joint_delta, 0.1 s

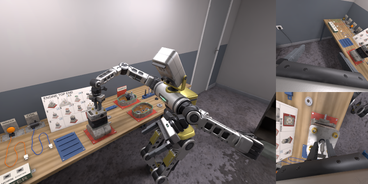R joints 117 37 -122 78 -66 81 169, 525 -248 240, 0 0 -100, -69 72 0, 26. L joints 67 101 -32 128 -84 63 24, 404 347 422, 80 -17 -58, -21 -98 1, 110. Torso joints 389. Base. Camera 633 729 893, -36 -80 -47, -92 39 4

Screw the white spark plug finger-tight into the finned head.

R495503509501494504433500 L500499500500500500500500 B500500500
